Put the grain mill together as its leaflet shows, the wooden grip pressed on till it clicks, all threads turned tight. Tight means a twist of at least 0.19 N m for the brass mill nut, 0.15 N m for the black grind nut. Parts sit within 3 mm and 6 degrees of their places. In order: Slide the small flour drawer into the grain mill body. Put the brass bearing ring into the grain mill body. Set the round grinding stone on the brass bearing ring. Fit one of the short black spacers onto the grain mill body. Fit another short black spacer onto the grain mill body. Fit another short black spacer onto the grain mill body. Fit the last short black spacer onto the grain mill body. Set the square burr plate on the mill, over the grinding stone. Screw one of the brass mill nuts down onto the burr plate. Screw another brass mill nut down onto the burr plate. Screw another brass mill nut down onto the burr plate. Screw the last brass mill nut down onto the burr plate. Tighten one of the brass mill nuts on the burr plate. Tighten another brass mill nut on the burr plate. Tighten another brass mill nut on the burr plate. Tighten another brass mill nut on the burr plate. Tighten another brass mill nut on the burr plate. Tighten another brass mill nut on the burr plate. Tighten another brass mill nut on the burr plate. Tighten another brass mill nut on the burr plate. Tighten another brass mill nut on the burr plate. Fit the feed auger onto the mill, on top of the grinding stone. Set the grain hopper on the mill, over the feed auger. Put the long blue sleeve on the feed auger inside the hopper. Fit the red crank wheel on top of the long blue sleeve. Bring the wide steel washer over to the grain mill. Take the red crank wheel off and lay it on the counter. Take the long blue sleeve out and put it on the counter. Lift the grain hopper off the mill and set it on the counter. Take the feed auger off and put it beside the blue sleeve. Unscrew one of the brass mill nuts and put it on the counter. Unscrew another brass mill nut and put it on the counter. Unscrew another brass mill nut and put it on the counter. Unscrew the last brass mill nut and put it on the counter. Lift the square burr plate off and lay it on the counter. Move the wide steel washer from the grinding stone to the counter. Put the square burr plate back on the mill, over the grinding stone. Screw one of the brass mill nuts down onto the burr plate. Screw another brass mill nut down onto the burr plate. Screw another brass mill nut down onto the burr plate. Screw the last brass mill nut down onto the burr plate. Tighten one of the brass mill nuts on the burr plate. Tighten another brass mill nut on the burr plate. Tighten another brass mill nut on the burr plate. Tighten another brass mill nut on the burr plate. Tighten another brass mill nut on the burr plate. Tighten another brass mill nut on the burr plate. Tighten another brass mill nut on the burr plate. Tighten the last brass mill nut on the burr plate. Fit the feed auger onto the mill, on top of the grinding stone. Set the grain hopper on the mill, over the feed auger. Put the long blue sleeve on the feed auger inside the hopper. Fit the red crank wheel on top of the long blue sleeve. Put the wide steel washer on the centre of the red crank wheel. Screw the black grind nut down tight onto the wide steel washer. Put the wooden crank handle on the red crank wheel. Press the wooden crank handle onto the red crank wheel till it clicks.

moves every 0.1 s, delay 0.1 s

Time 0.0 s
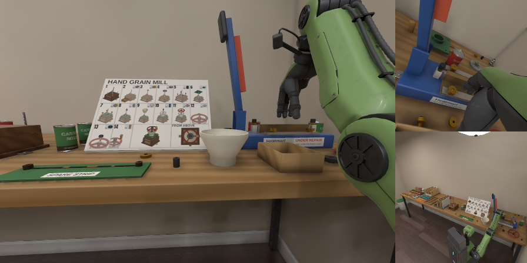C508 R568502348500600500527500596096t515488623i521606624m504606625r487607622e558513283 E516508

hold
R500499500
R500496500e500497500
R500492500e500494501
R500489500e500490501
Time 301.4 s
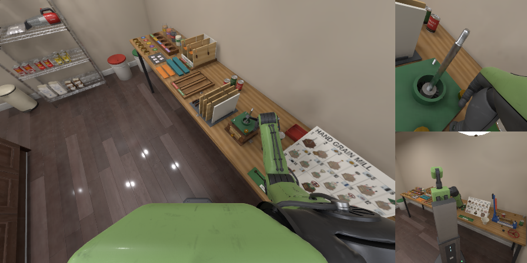C558 R592669365500600500555500584016t515523624i515564624m506544574r490540566e575624270 E500558

R498501514500498500500i500506502
R505500512500500500500i499505501
R510500509500502500500i499506501
R513500503500503500500i499504501
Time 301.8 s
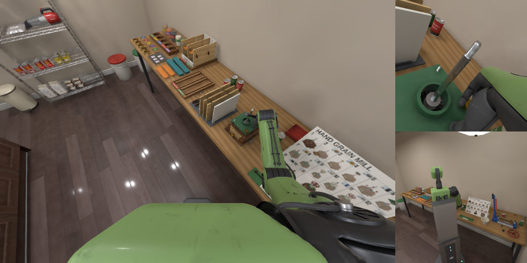C558 R592669370500600500553500585018t515523624i516568625m506544574r490540566e573622274 E500558

R515500498500504500500i499505501
R515500491499505500500
R512501486499505500500i498500499
R506501483i499497499
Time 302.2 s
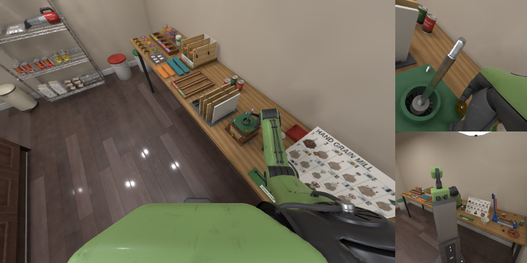C558 R597669368500600500558500581023t515523624i515577626m506544574r490540566e576621274 E500558

R499500484500502500500i500494499
R491499488500500500500i500494499
R487500493500498500500i500494499
R486500500500496500500i501495499
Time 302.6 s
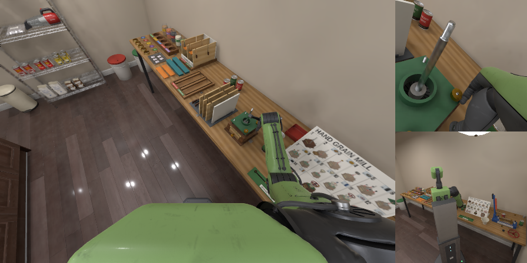C558 R596669364500600500559500581021t515523624i514574625m506544574r490540566e577623270 E500558

R485500506500495500500i501495500
R486500512500494500500i501498500
R490500516500495500500
R497501516i500504501
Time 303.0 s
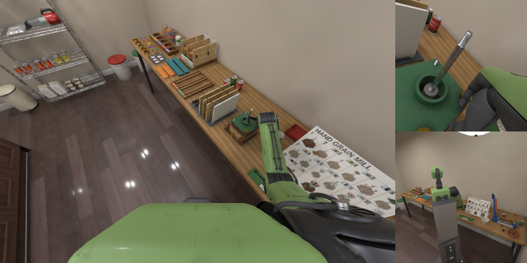C558 R591669367500600500553500585017t515523624i516567625m506544574r490540566e574623272 E500558

R505501513500500500500i500504501
R511500508500502500500i499504501
R513499504500503500500
R514500498500504500500i499504500
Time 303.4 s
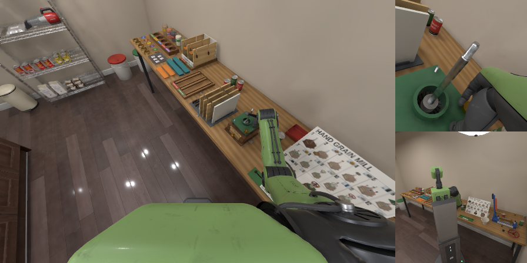C558 R594669371500600500554500584019t515523624i516569626m506544574r490540566e574621276 E500558

R515500492500505500500i498503500
R513501485500505500500
R507500482500504500500
R498500484i500494499
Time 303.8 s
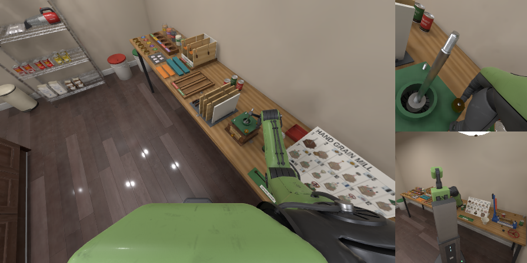C558 R598669367500600500559500581022t515523624i514575626m506544574r490540566e576621274 E500558

R491499489500499500500i500494499
R487500494500497500500i500495499
R486500499500496500500
R485500506500495500500i501495500
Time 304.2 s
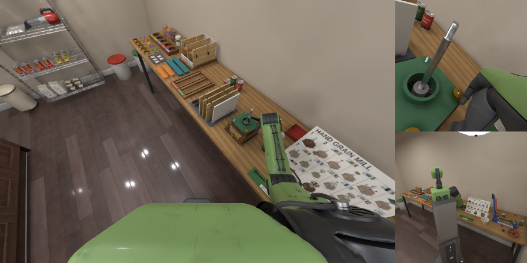C558 R595669363500600500558500582020t515523624i514571625m506544574r490540566e577623269 E500558

R486500512500495500500
R490501516500496500500i500501501
R497501516i500504501
R505500513i500504501
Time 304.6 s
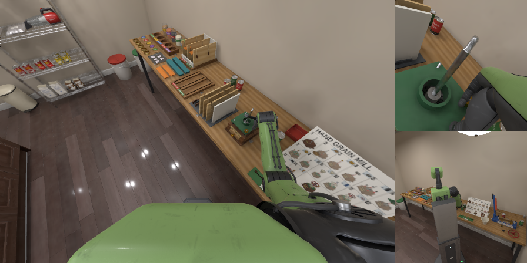C558 R591669367500600500553500585017t515523624i515567625m506544574r490540566e574624272 E500558

R511500508500502500500i500503500
R513500502500503500500
R515500497500504500500i499504500
R515500492500505500500i498503500
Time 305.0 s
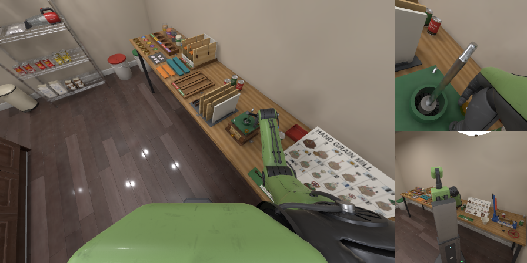C558 R594669371500600500555500584019t515523624i516570625m506544574r490540566e574621276 E500558

R514500486499505500500
R507500482499504500500i498496499
R499500483i499494499
R491499489500499500500i500494499
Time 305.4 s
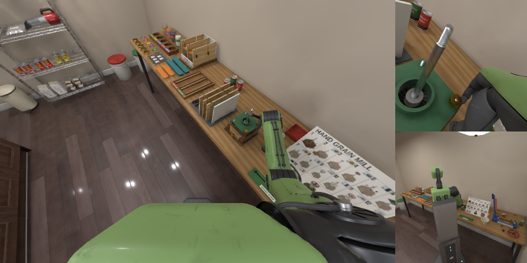C558 R598669366500600500560500580021t515523624i514574625m506544574r490540566e576622273 E500558

R487500494500497500500
R486500500500496500500i501496500
R486501505500495500500
R487501512500495500500
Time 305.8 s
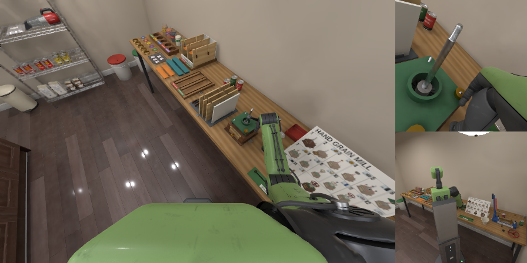C558 R594669364500600500557500583018t515523624i515567624m506543574r490540566e576624269 E500558

R490501516500496500500
R498501516i499504501
R505501513i500504501
R511500508500502500500
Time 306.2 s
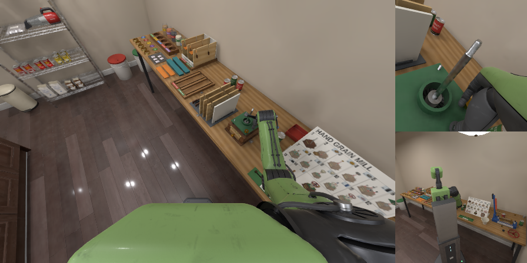C558 R591669369500600500553500585018t515523624i515567625m506544574r490540566e574623273 E500558

R514499503500503500500i500503500
R514500497500504500500i499503500
R515500492500505500500i498505500
R514500485500505500500
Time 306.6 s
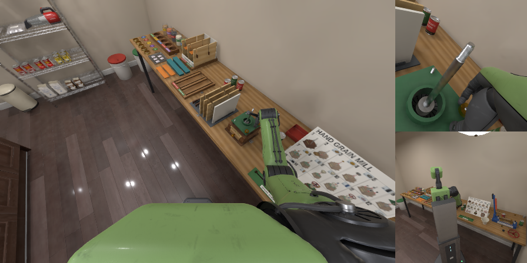C558 R596669370500600500557500582021t515523624i516574626m506544574r490540566e576621275 E500558

R510500481499504500500i497498500
R501500482i499494500
R491499488500499500500i499494499
R486500495500497500500i501497499
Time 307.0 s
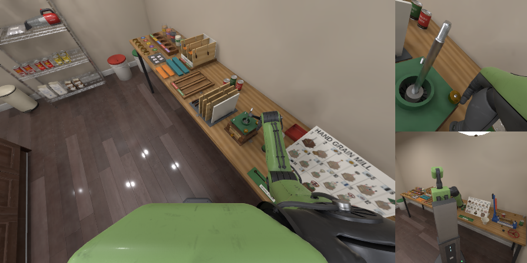C558 R597669365500600500559500580021t515523624i514573626m506544574r490540566e576622272 E500558

R486500500500496500500
R486501507500495500500
R486501513500495500500i501501501
R491501516500496500500
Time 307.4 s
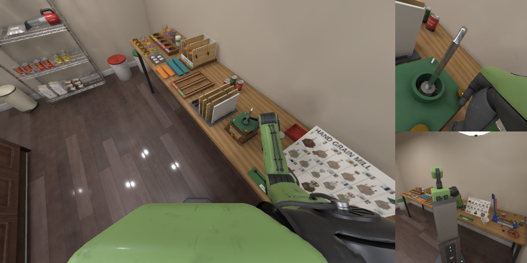C558 R592669365500600500555500584018t515523624i515567624m506544574r490540566e575624270 E500558

R497501516i500506502
R505501513500500500500i499505501
R511501509500502500500
R513500503500503500500i499500500
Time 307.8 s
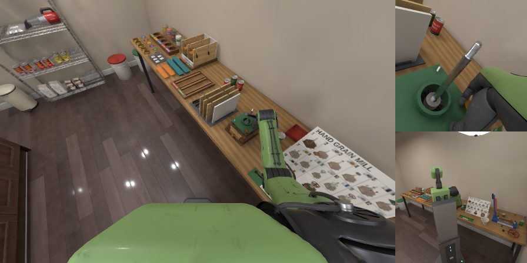C558 R592669370500600500553500585019t515523624i516570626m506544574r490540566e573622275 E500558

R515499499500504500500i499502500
R515500501500504500500
R513501504
R507500504i499498499
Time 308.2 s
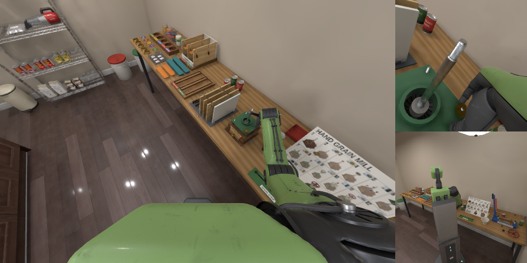C558 R597670372500600500557500582020t515523624i515572626m506544574r490540566e575620278 E500558

R501499502
R499499501i500499500
hold
Rt500499500i500501500
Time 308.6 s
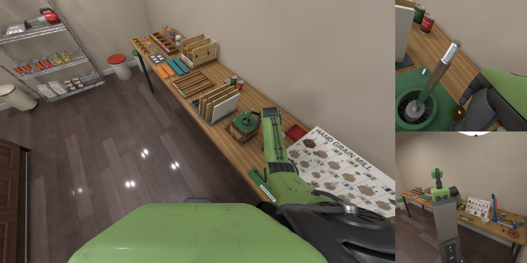C558 R598669372500600500557500582020t515523624i515571625m506544574r490540566e575619278 E500558

hold
R500499500
R499498500t500499500
R499495500
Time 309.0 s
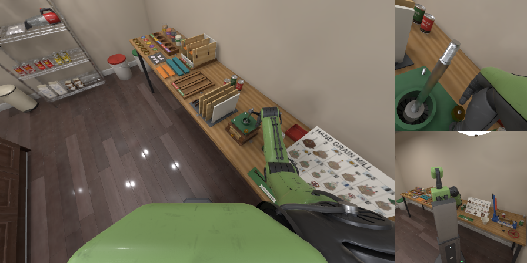C558 R598669372500600500557500582021t515522624i515572625m506544574r490540566e575619278 E500558

R499485498500502500500
R499476493500503500500
R495480476500503499500
R490491459500503499500
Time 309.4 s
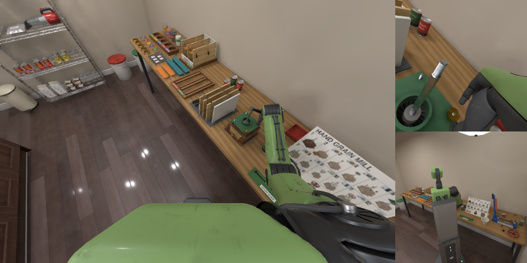C558 R597661368500600500560500580021t515521624i515572625m506544574r490540566e577621274 E500558

R486499449
R485501447500502500500
R482501448
R481499451
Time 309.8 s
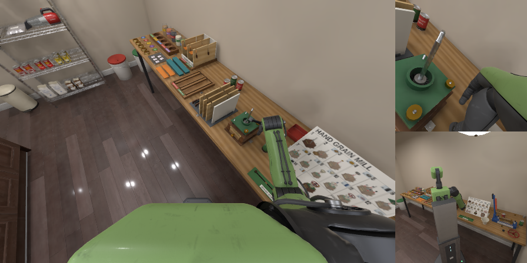C558 R592661350501600501562499578021t515521624i515572625m506544574r490540566e580625259 E500558

R481497455499500501500
R483497462
R489498477
hold
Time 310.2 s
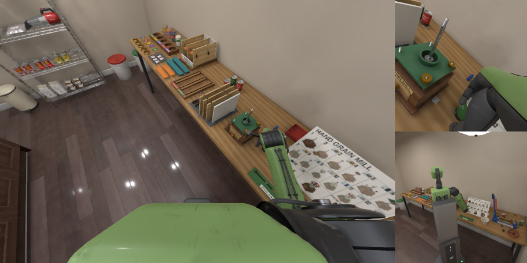C558 R586659331500600500562500579021t515521624i515572625m506544574r490540566e583627240 E500558

R499501501499500500500
R499501502
B500500499
B500500490
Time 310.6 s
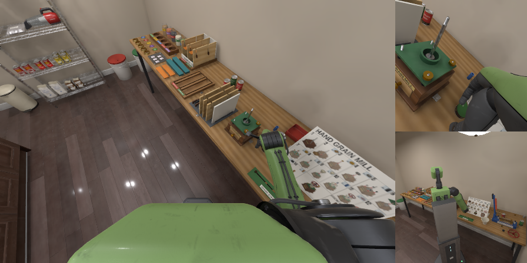C558 R585660331500600500562501579021t515521624i515572625m506544574r490540566e583627240 E500558

B500500473
R501500499 B500500454
B500500441
B500500437
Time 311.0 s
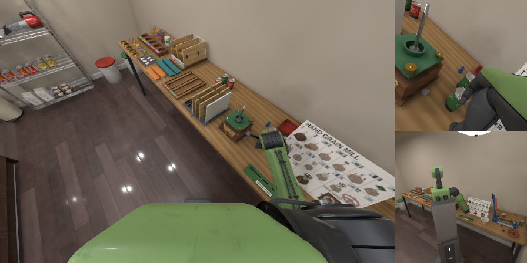C558 R586660331500600499562501578021t515521624i515572625m506544574r490540566e583627240 E500558

R500500499 B500500441
B500500452
B500500470
B501500487
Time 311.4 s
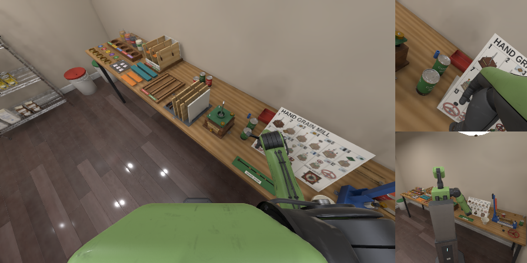C558 R585660331500600500562501579021t515521624i515572625m506544574r490540566e583627241 E500558

R499500502 B503500493
R499500502 B506500486
B510500474
B514500462
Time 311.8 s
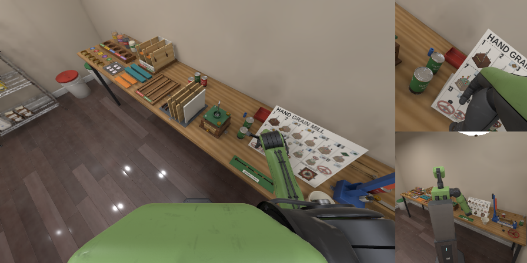C558 R585660331500600500562501579021t515521624i515572625m506544574r490540566e583627240 E500558

R501500499 B517499453
B521499444
B524499438
B526498431
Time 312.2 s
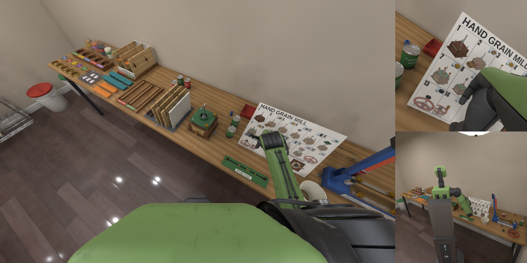C558 R585660331500600500562500579021t515521624i515572625m506544574r490540566e583627240 E500558

B528498425
R501500500 B530498422
B531498420
R501500500 B531497417
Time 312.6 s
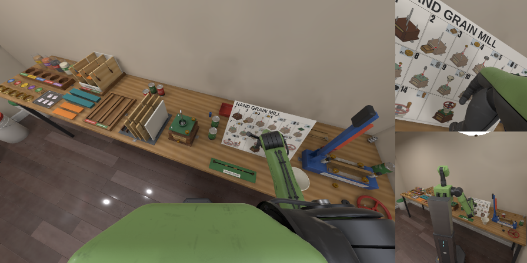C558 R585660331500600500562500579021t515521624i515572625m506544574r490540566e583627241 E500558

B531497417
B531497420
B530498423
B528498427
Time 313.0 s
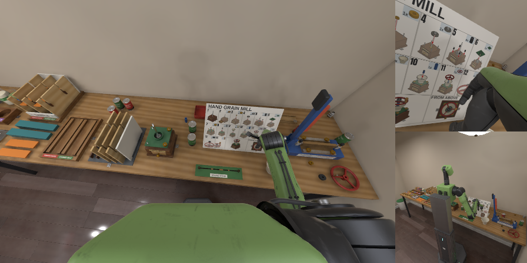C558 R586660331500600500562500578021t515521624i515572625m506544574r490540566e583627240 E500558

B526498431
B524498436
B521498444
R500500500 B518499453
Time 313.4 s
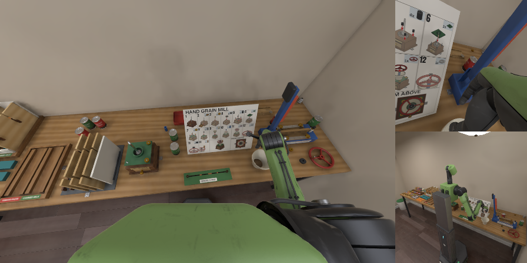C558 R586660331500600500562500578021t515521624i515572625m506544574r490540566e583627240 E500558

B515499463
R499499500 B511499472
B507499481
hold
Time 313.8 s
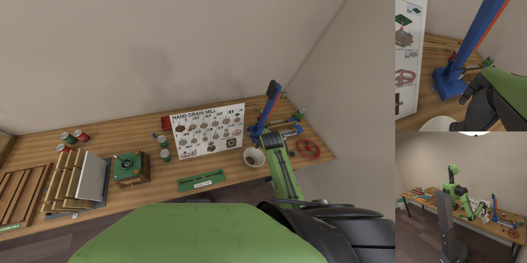C558 R585660331500600499562501579021t515521624i515572625m506544574r490540566e583627240 E500558

R499499500
hold
hold
hold
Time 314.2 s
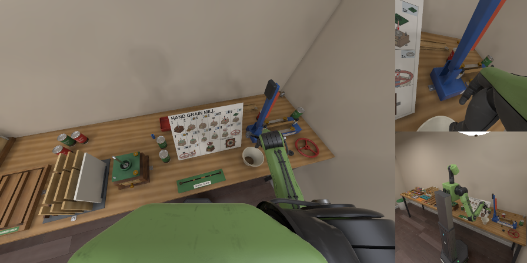C558 R585660331500600500562501579021t515521624i515572625m506544574r490540566e583627240 E500558

R513505510500504500500t500499500i500501500 B500500500
R527509519499507499500
R538512525499510499500
R544512527500512499500
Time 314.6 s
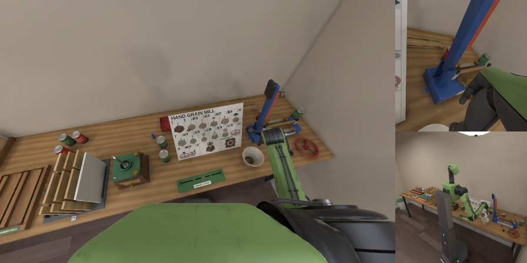C558 R592662337500600499567501574022t515521624i515573625m506544574r490540566e584626244 E500558

R548510525500513499500
R550508522500513499500
R551506518501514499500
R553504515501515499500
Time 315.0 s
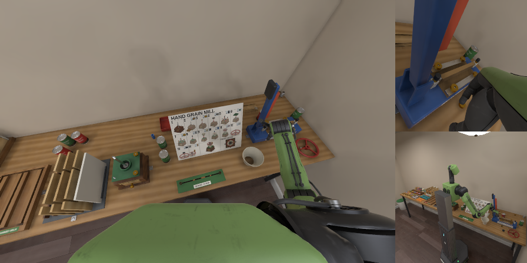C558 R612667347501600498580501560023t515521624i515573625m506544574r490540566e588622257 E500558

R552502512501515500500
R550501508501515500500
R543500504501513500500
R532499500501510500500
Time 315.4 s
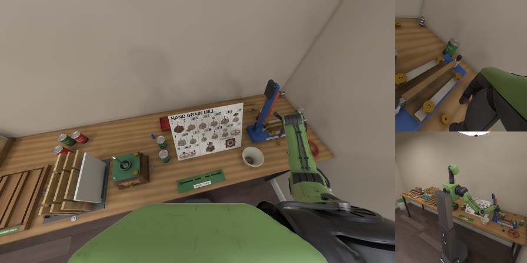C558 R632668352500600499591501542023t515521624i515573625m506544574r490540566e592615268 E500558

R518498499
hold
hold
hold
